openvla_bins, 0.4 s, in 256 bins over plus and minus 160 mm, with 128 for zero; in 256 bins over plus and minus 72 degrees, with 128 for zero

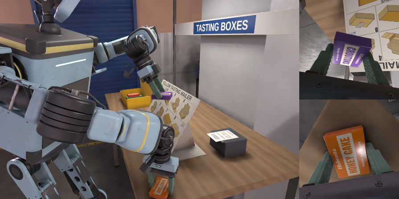R 41 308 701, 3 95 31, -92 -9 38, 58. L 44 -25 813, 49 86 13, 30 -30 90, 53. Base. Camera 1326, -4 -95 -31

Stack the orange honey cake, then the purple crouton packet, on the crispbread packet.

128 115 124 128 128 128 107 128 128 128 128 128 128 105 128 128 128
